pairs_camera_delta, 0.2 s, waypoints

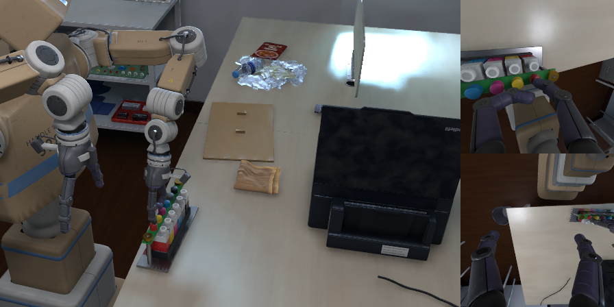R -293 98 1138, -2 84 55, 25 -53 81, 126, tips 0 -74 146, 0 74 147. L -199 170 1499, -10 97 24, -22 21 -95, 0, tips 0 1 147, 0 -12 109. Base. Camera 1094, 2 -84 -55

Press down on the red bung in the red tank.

R: position x=-1 y=-1 z=+0 rotation rx=-0.1 ry=+0.1 rz=-0.1 thumb thumb_x=+0 thumb_y=+0 thumb_z=+0 index index_x=+0 index_y=+0 index_z=+0 | L: position x=+12 y=-1 z=-4 rotation rx=-0.1 ry=+0.3 rz=-0.4 thumb thumb_x=+0 thumb_y=+0 thumb_z=+0 index index_x=+0 index_y=+0 index_z=+0 | base forward=-1 left=+0 turn_left=+0.0
